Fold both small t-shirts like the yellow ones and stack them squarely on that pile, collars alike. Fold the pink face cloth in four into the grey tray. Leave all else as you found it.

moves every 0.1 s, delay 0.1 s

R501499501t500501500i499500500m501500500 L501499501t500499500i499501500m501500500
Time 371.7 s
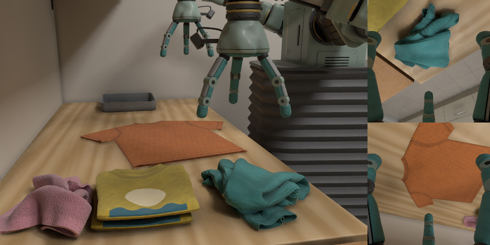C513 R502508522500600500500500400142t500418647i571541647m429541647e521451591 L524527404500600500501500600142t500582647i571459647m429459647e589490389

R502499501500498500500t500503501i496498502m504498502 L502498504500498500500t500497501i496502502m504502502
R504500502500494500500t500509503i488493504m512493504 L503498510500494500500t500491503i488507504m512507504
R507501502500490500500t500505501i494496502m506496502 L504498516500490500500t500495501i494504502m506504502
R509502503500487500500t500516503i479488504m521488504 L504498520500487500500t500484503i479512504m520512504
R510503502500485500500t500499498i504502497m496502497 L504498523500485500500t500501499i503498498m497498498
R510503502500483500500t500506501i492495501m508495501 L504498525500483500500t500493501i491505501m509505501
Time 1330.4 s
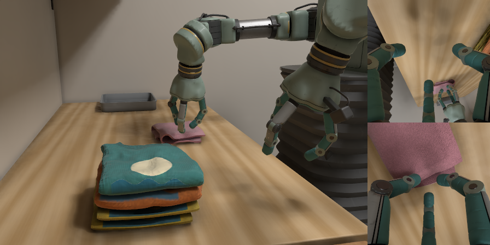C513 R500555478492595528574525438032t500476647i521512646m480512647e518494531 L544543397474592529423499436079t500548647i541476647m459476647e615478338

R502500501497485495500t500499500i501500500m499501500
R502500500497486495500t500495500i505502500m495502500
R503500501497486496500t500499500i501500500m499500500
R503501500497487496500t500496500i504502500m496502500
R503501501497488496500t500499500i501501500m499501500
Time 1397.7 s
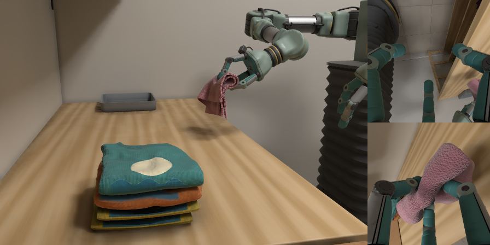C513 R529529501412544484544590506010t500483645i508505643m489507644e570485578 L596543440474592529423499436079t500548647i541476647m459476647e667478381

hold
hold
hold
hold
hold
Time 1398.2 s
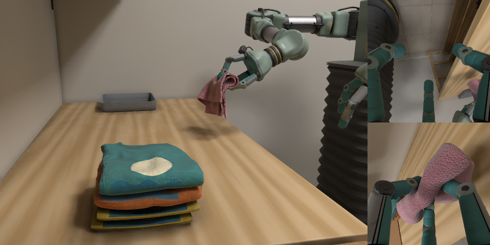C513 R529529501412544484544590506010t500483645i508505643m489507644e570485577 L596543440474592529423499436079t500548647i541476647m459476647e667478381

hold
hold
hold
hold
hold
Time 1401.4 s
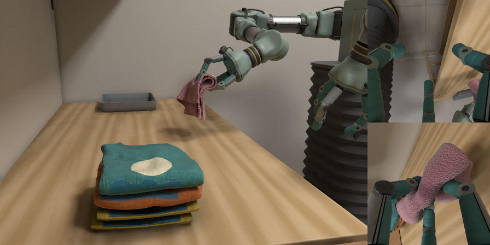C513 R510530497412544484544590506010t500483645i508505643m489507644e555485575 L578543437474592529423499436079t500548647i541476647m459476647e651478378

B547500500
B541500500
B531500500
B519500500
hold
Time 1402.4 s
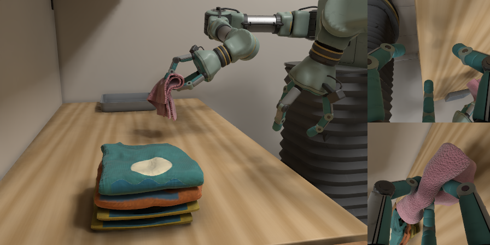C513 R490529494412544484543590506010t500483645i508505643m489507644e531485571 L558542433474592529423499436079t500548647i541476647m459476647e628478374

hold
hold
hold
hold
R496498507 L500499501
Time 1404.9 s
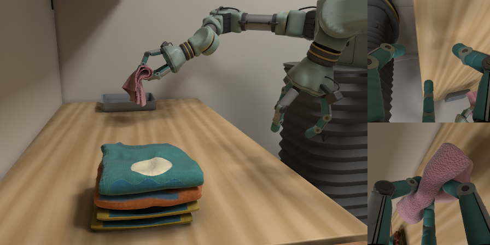C513 R465526538411544484543590507010t500483645i508505643m489507644e540481611 L557543433474592529423499436079t500548647i541476647m459476647e628478374

R482498541
R482498541
R483498541
R483499540
R483499539
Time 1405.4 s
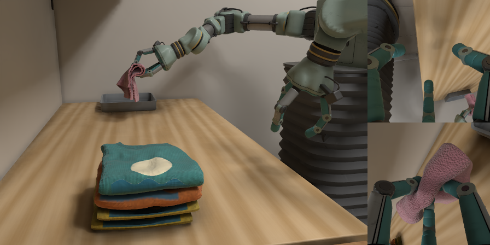C513 R458526556412544484543590507010t500483645i508505643m489507644e546481621 L557543433474592529423499436079t500548647i541476647m459476647e628478374

R484499538
R485498537
R486498535
R487498534
R487498532
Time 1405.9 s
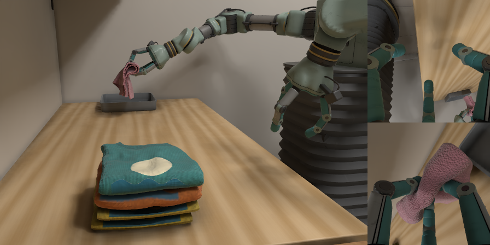C513 R451526571412544484543590507010t500483645i508505643m489507644e551481628 L557543433474592529423499436079t500548647i541476647m459476647e628478374

R488498531
R489498529
R490499528
R491499526
R492498524
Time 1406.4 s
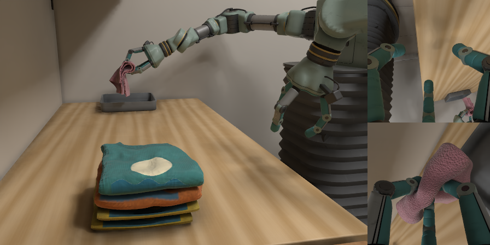C513 R446526584412544484543590507010t500483645i508505643m489507644e554481631 L557543433474592529423499436079t500548647i541476647m459476647e628478374

R492498523
R493498522
R493498522
R494498520
R496498514
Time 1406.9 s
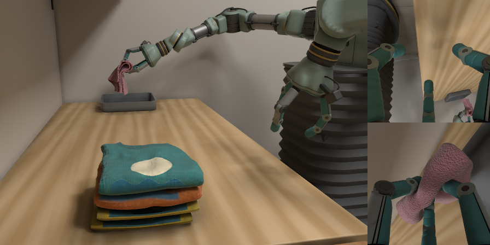C513 R442526594412544484543590507010t500483645i508505643m489507644e556480633 L557543433474592529423499436079t500548647i541476647m459476647e628478374

hold
R500498502
hold
hold
hold
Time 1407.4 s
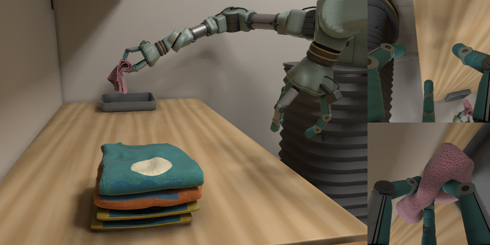C513 R441526596411544484543590507010t500483645i508505643m489507644e556479633 L557543433474592529423499436079t500548647i541476647m459476647e628478374

hold
R502499500
R502499499
hold
hold
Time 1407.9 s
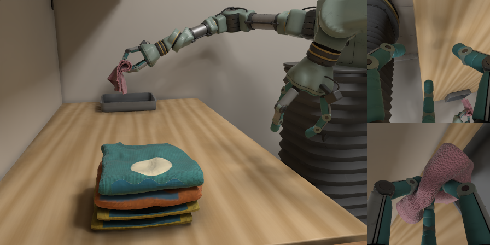C513 R441526596411544484543590507010t500483645i508505643m489507644e556479633 L557543433474592529423499436079t500548647i541476647m459476647e628478374

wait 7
R498498503
R495499506
R492499508
R492500508
R492500509
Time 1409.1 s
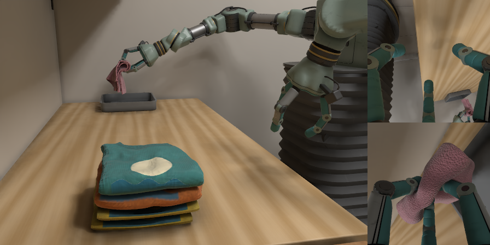C513 R439526598411544484543590507010t500483645i508505643m489507644e555479632 L557543433474592529423499436079t500548647i541476647m459476647e628478374

R492500509
R492501510
R491501510
R491502510500501500500
R491502510
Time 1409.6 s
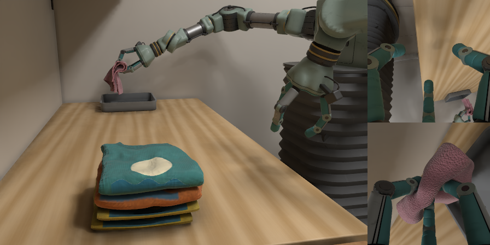C513 R435527602412544484543590507010t500483645i508505643m489507644e552478629 L557543433474592529423499436079t500548647i541476647m459476647e628478374

R491503509
R491504508
R492505507
R493506506
R495508505
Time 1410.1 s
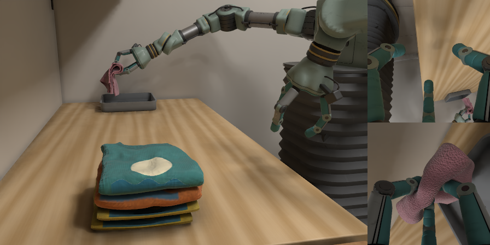C513 R431530606411544484543590507010t500483645i508505643m489507644e549477625 L557543433474592529423499436079t500548647i541476647m459476647e628478374

R496510504
R496514503
R497517503
R497518502
R499518502
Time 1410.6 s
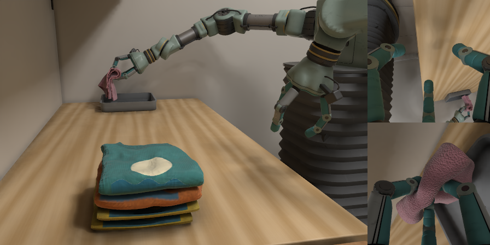C513 R429535607411544485543590507010t500483645i508505643m489507644e546481621 L557543433474592529423499436079t500548647i541476647m459476647e628478374

R501516502500500500500
R504514502500500499500
R509511503
R513509503500500498500
R516507503501500498500
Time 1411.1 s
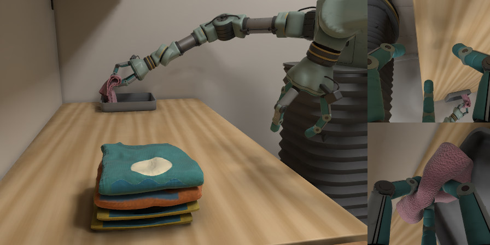C513 R429542608412545485544589507010t500483645i508505643m489507644e546487621 L557543433474592529423499436079t500548647i541476647m459476647e628478374

R516505502501500497500
R515505502501500497500
R514504501500500497500
R513504502500500497500
R512503501500500497500
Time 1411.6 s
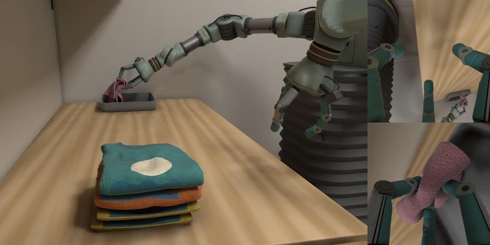C513 R435545609414549485548587508010t500483645i508505643m489507644e549487626 L557543433474592529423499436079t500548647i541476647m459476647e628478374

R511503502501500497500
R511503502501500497500
R511502501
R510502501500500498500m516490490
hold
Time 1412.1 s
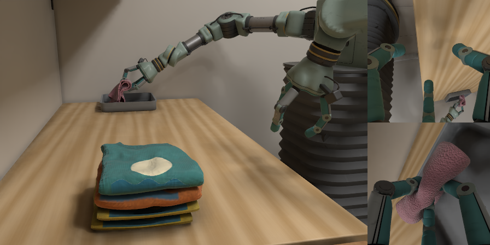C513 R439547610416552486551585508010t500484645i508505643m489507644e551484628 L557543433474592529423499436079t500548647i541476647m459476647e628478374

hold
hold
hold
R502498500
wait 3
R504499500
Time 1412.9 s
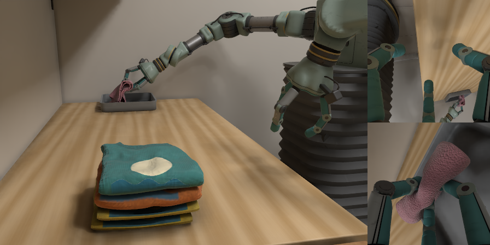C513 R440547610416553485552585508010t500484645i508505643m489507644e552484629 L557543433474592529423499436079t500548647i541476647m459476647e628478374

R507499501500500499500
R510499501
R511499501501499498500
R512500502
R513500502501499498500
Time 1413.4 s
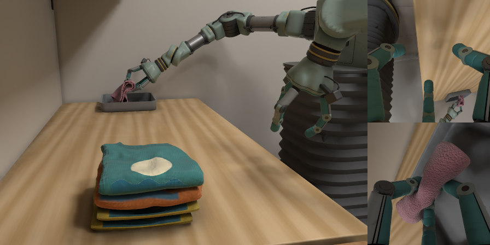C513 R443548611417554485553584509010t500484645i508505643m489507644e553483631 L557543433474592529423499436079t500548647i541476647m459476647e628478374

R515501503500500498500
R515501502500500497500
R515503502501500496500
R514503502501500496500
R512503502501500496500e502497502
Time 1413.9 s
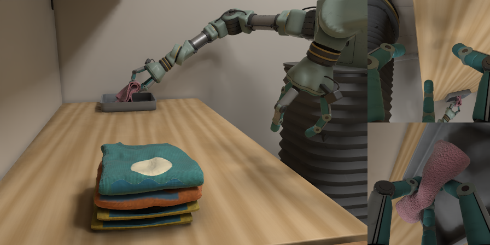C513 R449549612419557485557582510010t500484645i508505643m489507644e556481634 L557543433474592529423499436079t500548647i541476647m459476647e628478374

R511504502501500496500e502499502
R510504502e501499501
R508504501501500497500e500498499
R506502501e499500499
R503500500500500499500e499499498
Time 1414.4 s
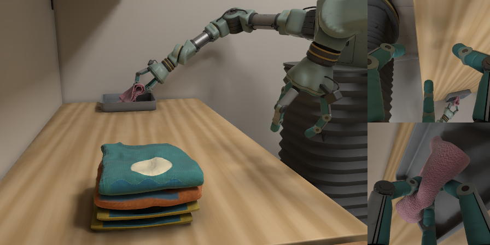C513 R452551612422562486561579511010t500484645i508505643m489507644e558480635 L557543433474592529423499436079t500548647i541476647m459476647e628478374

Re497499497
hold
hold
hold
hold
hold
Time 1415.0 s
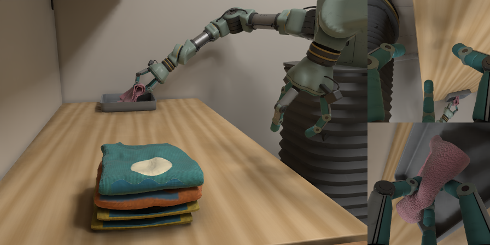C513 R453552612423562486561579510010t500484645i508505643m489507644e558479635 L557543433474592529423499436079t500548647i541476647m459476647e628478374

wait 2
R501500499500500499500
R500501499
R499501499501500498500e493498492
R499502499501500498500e492498491
R499503499501500498500e491498490
R498503499500500497500e490494487
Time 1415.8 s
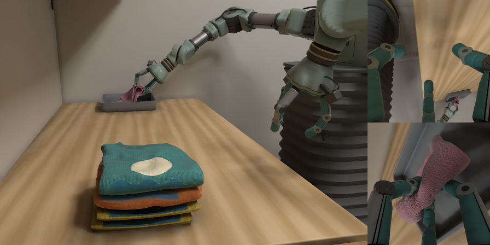C513 R452552612424563486563577511010t500484645i508505643m489507644e556479634 L557543433474592529423499436079t500548647i541476647m459476647e628478374

R497503498e489493485
R497503499501501497500e489494485
R497503499e489499487
R497503499501500498500e493502490
R497504498e493506492
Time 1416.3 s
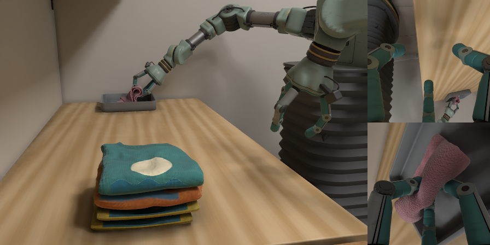C513 R450554612426566487565575511010t500484645i508505643m489507644e553477629 L557543433474592529423499436079t500548647i541476647m459476647e628478374

R497504498500500499500e495509495
R497504498
R497504498
R497504499500500499500
R497504499
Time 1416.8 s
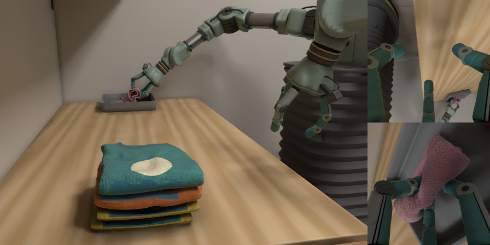C513 R448557612427567487567574511010t500484645i508505643m489507644e551479627 L557543433474592529423499436079t500548647i541476647m459476647e628478374

R497504499
R497504499e498514498
R496503498e498515498
R496503498e498515498
R497503499e497514496
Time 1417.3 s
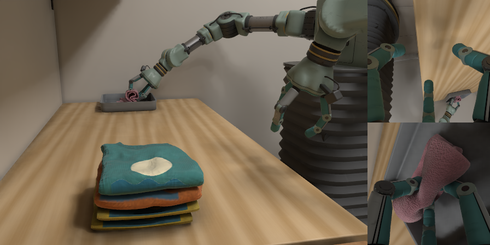C513 R446559611428568487567573511010t500484645i508505643m489507644e550485627 L557543433474592529423499436079t500548647i541476647m459476647e628478374

R497503499e497512496
R497503499e498511496
Re499509497
hold
R502498500
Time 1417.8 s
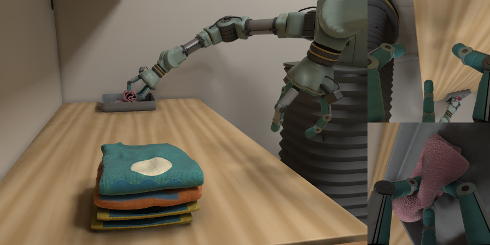C513 R444560611428568487567573511010t500484645i508505643m490507644e550489627 L557543433474592529423499436079t500548647i541476647m459476647e628478374

R503499500
hold
R502500500
hold
hold
hold
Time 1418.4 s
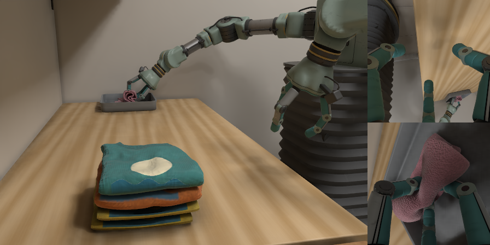C513 R444560611428568487567573511010t500484645i508505643m489507644e550489627 L557543433474592529423499436079t500548647i541476647m459476647e628478374

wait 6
R502496500500500501500
R502492499500500502500
R502487499500500503500
R502484499500500504500e503496506
R502483499499500504500
R502482499499500504500
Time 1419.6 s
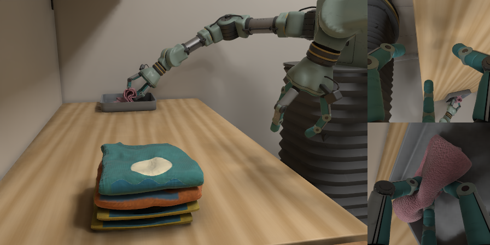C513 R444556611426566487565576511010t500484645i508505643m490507644e551487628 L557543433474592529423499436079t500548647i541476647m459476647e628478374

R502480500499500505500e506498508
R502479499499500505500e507498508
R502478500499500506500
R501477500499500506500
R499475499499499506500
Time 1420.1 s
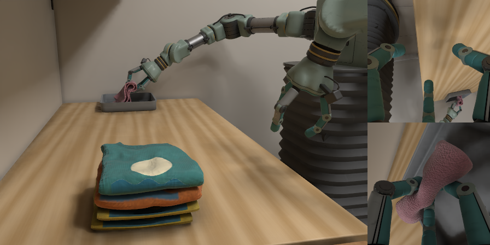C513 R444548611421560486559580510010t500484645i508505643m490507644e555486632 L557543433474592529423499436079t500548647i541476647m459476647e628478374

R497473498499500506500
R495473497499500507500
R492473497499500507500
R490476498499500507500
R488479498498500507500
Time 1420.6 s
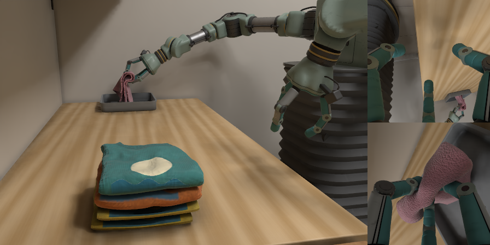C513 R442538610416552485552585509010t500484645i508505643m490507644e557484635 L557543433474592529423499436079t500548647i541476647m459476647e628478374

R487483497499500506500
R486486496499500505500
R485488496500500504500
R485490496499500504500
R485492496
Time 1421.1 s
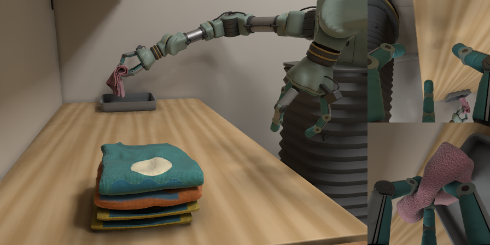C513 R435531609412546485545589508010t500483645i508505643m490507644e554484632 L557543433474592529423499436079t500548647i541476647m459476647e628478374

R485492496499500503500e485498481
R485493496500500503500e486501480
R486494496500500503500
R485496495500500503500e488517485
R487496496e492527488 Le498503500
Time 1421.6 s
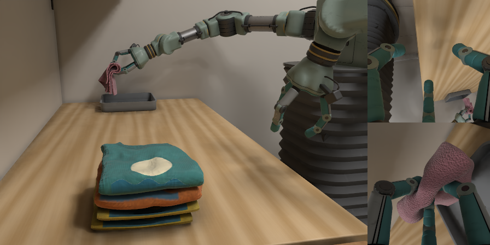C513 R428529608411542484541591507010t500483645i508505643m490507644e549483625 L557543433474592529423499436079t500548647i541476647m459476647e628478374

R492498499e496526493
R498499501 Le498497500
hold
hold
hold
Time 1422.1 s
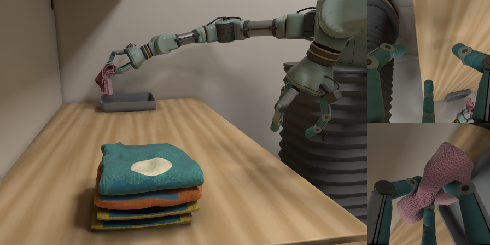C513 R425529607410541484540591507010t500483645i508505643m490507644e547490623 L557543433474592529423499436079t500548647i541476647m459476647e628478374

hold
hold
hold
R503497499
hold
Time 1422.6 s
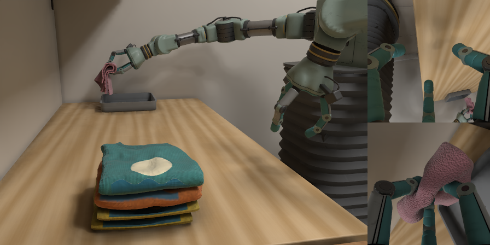C513 R425529607410541484540591507010t500483645i508505643m490507644e547490623 L557543433474592529423499436079t500548647i541476647m459476647e628478374

hold
hold
hold
hold
hold
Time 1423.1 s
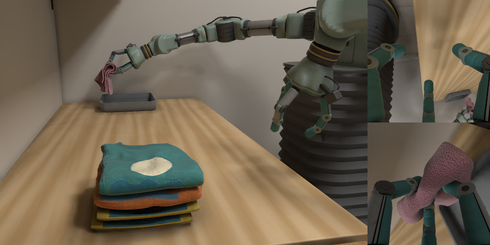C513 R425529607410541484540591507010t500483645i508505643m490507644e547490623 L557543433474592529423499436079t500548647i541476647m459476647e628478374

hold
hold
hold
B505500500
B516500500
